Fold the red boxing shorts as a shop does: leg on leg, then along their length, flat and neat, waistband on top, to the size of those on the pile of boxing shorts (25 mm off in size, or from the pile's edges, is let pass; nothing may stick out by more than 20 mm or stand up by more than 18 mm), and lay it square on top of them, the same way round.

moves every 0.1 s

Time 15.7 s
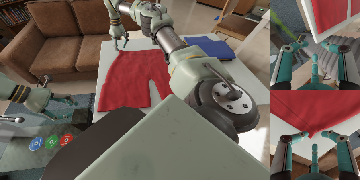C556 R472611413499600500403500476043t500470647i526515646m474515646e514548359 L431607300556583508578445530044t500530646i526485646m474485647e371572230 E459556

L543498526496508519500e529462571
L538498522497507519500e532460565
L534499519498507519500e536459561
L529500516499506519500e537461554
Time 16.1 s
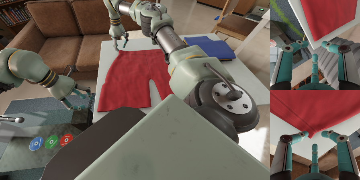C556 R472611413499600500403500476043t500470647i526515646m474515646e514548358 L444606308537593500590465525044t500530646i526485646m474485647e379561250 E459556

L525501514500505519500e538461549
L520501512501504518500e537465543
L516502510501503516500e535468536
L513500508501502514500e535471532
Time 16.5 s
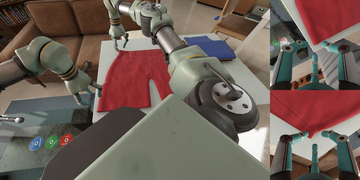C556 R472611413499600500403500476043t500470647i526515646m474515646e513548358 L451606312516599498597484520044t500530646i526485646m474485647e389550262 E459556

L510501507502502512500e533474528
L507502506502501511500
L504501505501501508500
L503501503501501506500
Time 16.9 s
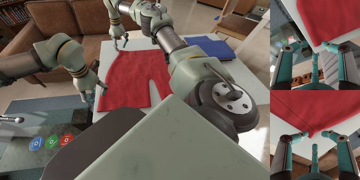C556 R471611413499600500403500476043t500470647i526515646m474515646e513548358 L454606314503600500598497518044t500530646i526485646m474485647e395543268 E459556

hold
hold
hold
L498502500
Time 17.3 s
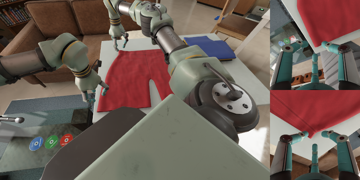C556 R471611413499600500403500476043t500470647i526515646m474515646e513548358 L454606314500600500599500517044t500530646i526485646m474485647e397542269 E459556

R499501501500501499500 L498507499500502500500
R498502501500502499500 L498512498500503500500
R498502501500504499500 L497517497500505500500
R497503501499505500500 L497520498500505500500
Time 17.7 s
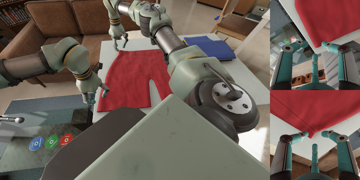C556 R471611413500600500402500478043t500470647i526515646m474515646e512548358 L454610314500600500599500514044t500530646i526485646m474485647e397544269 E459556

R497504502499508500500 L497521498500505500500
R496506502500509500500 L498520498500505500500
R496509502500511500500 L498520498500505500500
R496512502500513500500 L498519498500505500500
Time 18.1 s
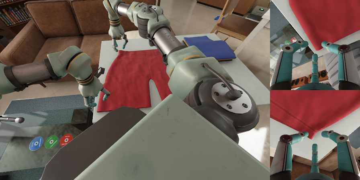C556 R471613413500600500401500488043t500470647i526515646m474515646e510549358 L454616313500600500600500508044t500530646i526485646m474485647e396547269 E459556

R496515502500514499500 L498519498500504500500
R496517502500514499500 L498518499500503500500
R497519501500514499500 L498517499500502500500
R498520501500514500500 L499516499500502500500
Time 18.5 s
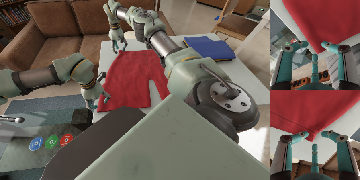C556 R470618414501600500400501505043t500470647i526515646m474515646e507552357 L454621313500600500600500504044t500530646i526485646m474485647e397551269 E459556

R498521501500511500500 L499515499
R498521501500508500500 L499515500
R498520501500505500500 L498513500
R499519500 L498512500
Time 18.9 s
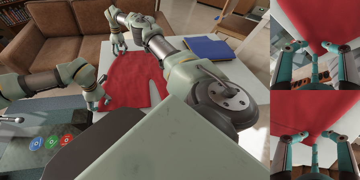C556 R470624414500600500401500514043t500470647i526515646m474515646e505556356 L453626312499600500600501503044t500530646i526485646m474485647e397553269 E459556

R499515501 L499509500
R499511500 L499507500
hold
hold
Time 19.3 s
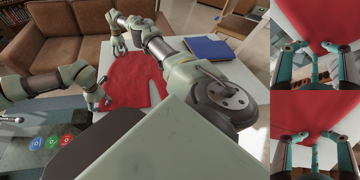C556 R470627414500600500401500515043t500470647i526515646m474514646e505559356 L454627313499600500600501503044t500530646i526485646m474485647e397555269 E459556

hold
R498505501m500501500 L499504499t500501501
R498506501500499500500 L499505499t500499501i498501500m501501500
R499506501t500505498i493496498m506497498 L500505499500500499500t500495498i492505497m508505497
R500506501t500512496i485492494m514492494 L500505499t500487495i482510492m518510492
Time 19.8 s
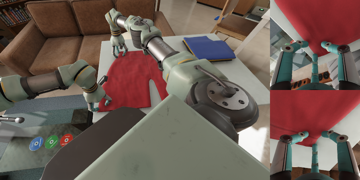C556 R470627414500600500401500514041t500471646i525514646m475514646e504559356 L454627313500600500600500504040t500528646i525486646m476486646e397555270 E459556

R501506501t500520492i475486487m524486488 L501505500t500479491i473516485m527516485
Rt500527487i469482479m531482480 L501504500t500476489i472516482m528516482
R500503500t500523488i476486483 L502502500t500483492i481511488m519511488
R501501500t500512496i487493494m514493493 L502501500t500493498i489504496m511504496
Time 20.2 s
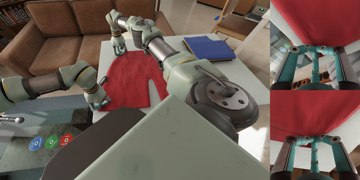C556 R471629414500600500401500514000t500491638i505501636m494501636e506559355 L455628312500600500600500504000t500509639i505499636m495499637e397556269 E459556

R502500500t500506499i491497498m509497497 L502501500t500496501i494502500m507502499
R502501500t500503500i495498500m507498499 L502501500t500498501i496500501m505500500
Rt500504500i495499501m506498500 Lt500497501i496500502m504500501
Rt500504501i497500502m504500502 Lt500497501i497500502m503500502
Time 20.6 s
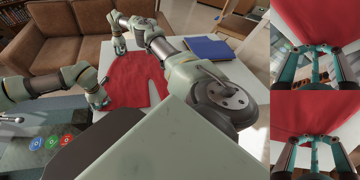C556 R471628414500600500401500514000t500490642i506501640m494502640e508559356 L455628312500600500600500504000t500510642i506498641m494498640e398556270 E459556

Rt500502502i498501503m502501503 Lt500499501i499499502m502499502
Ri499501502m501501502 Lt500500502i500499502m501499502
Rt500500501i500501502 Lm500499502
Rt500499501i501501501m500501501 Lt500502502i501499502
